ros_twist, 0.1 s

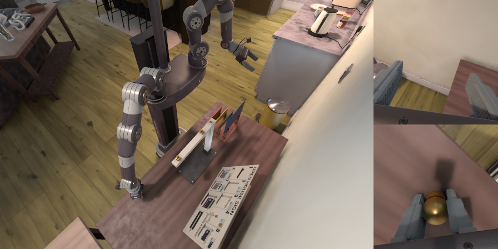R 238 -585 19, 1 0 -100, -77 63 -1, 33. L 345 397 424, 81 30 -50, 29 -95 -10, 94. Base. Camera 630 -577 1071, -39 43 -81, 76 65 -2

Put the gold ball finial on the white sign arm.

right_twist: {linear: {x: -0.003, y: -0.003, z: 0.000}, angular: {x: 0.02, y: 0.01, z: 0.00}}
right_gripper: {position: 0.023}
left_twist: {linear: {x: 0.000, y: 0.000, z: 0.000}, angular: {x: 0.00, y: 0.00, z: 0.00}}
left_gripper: {position: 0.094}
cmd_vel: {linear: {x: 0.000, y: 0.000}, angular: {z: 0.00}}
